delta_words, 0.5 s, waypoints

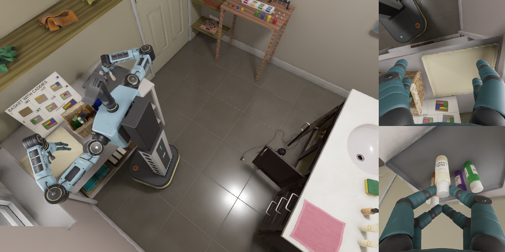R -697 1290 1159, -31 88 37, -77 0 -64, 15, tips 18 -14 130, 19 17 131, -19 6 128, -19 -6 128. L -845 1188 413, -3 100 4, -76 0 -66, 112, tips 19 66 131, 19 -66 131, -19 -66 131, -19 66 131. Base. Camera 2210, -3 90 44, 100 3 0

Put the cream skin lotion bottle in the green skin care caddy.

R left 20 up 110 near 40 ccw 11 close 14t500513495i500480491m500491496r500509495 L near 1 cw 1i500500500m500500500r500500500 B500499500
